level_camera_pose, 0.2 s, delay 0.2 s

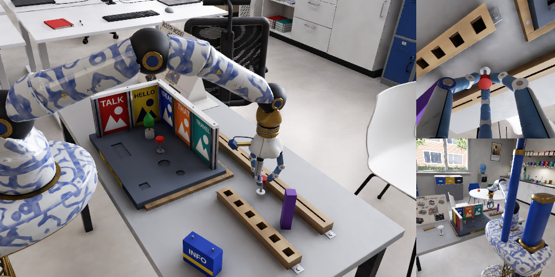R 167 664 841, 1 100 0, 45 0 89, 22, tips 0 -20 146, 15 9 146, -17 9 146. Base. Camera 735, 1 54 84, 100 -2 0
R542666460501600500545500589022t500500500i500500500m500500500 B500500500

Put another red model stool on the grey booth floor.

R542665460501600500545500589007t500507497i491495496m508495496
